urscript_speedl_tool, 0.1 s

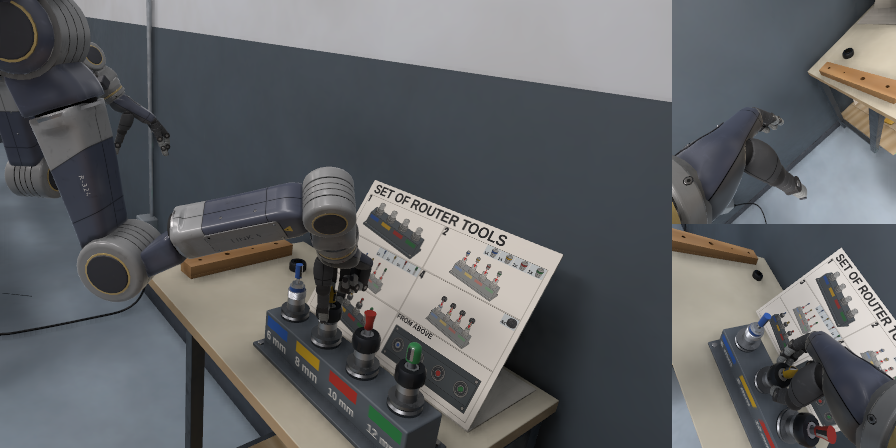R 32 397 715, 0 100 -1, 31 1 95, 35, tips 14 20 124, 24 69 125, 7 71 125, -10 40 61, -21 39 55. L -456 310 1252, 0 100 0, -89 0 -45, 96, tips 15 12 123, 21 -106 124, 4 -106 125, -13 -107 122, -28 -104 102. Base. Camera 529, 4 34 94, 99 -11 0

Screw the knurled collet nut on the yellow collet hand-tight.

speedl(in_tool([0.001, 0.002, 0.004, 0.01, 0.02, 2.06]), a=5) # right
rq_move(202) # right
set_thumb([0.001, 0.011, 0.000]) # right
set_index([0.000, 0.000, 0.000]) # right
set_middle([0.000, 0.000, 0.000]) # right
set_ring([0.000, 0.000, -0.017]) # right
set_little([0.000, 0.000, 0.000]) # right
speedl(in_tool([0.000, 0.000, 0.000, 0.00, 0.00, 0.00]), a=5) # left
rq_move(0) # left
set_thumb([0.000, 0.000, 0.000]) # left
set_index([0.000, 0.000, 0.000]) # left
set_middle([0.000, 0.000, 0.000]) # left
set_ring([0.000, 0.000, 0.000]) # left
set_little([0.000, 0.000, 0.000]) # left
set_base([0.000, 0.000, 0.00])
